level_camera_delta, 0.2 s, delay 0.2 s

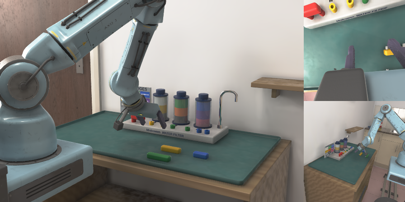R -29 362 1295, 31 80 52, 86 0 -51, 72. Base. Camera 445, 0 22 98, 100 0 0

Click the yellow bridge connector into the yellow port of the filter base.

R538520419497500501500 B500500500
